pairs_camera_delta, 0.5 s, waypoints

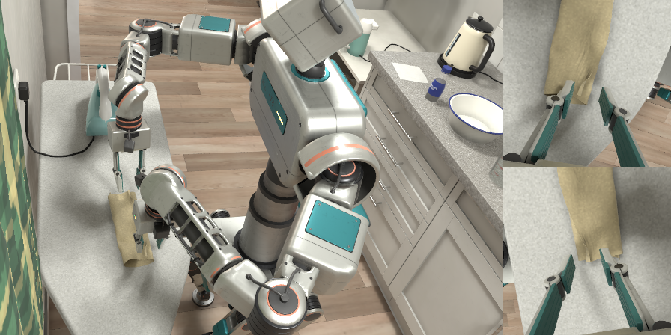R -332 43 1395, -11 85 52, -91 13 -40, 40. L -250 187 1263, -27 56 78, 91 -13 40, 40. Camera 1952, 19 -72 -67

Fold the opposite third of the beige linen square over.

R: position x=+32 y=-109 z=-17 | L: position x=+71 y=-39 z=-83
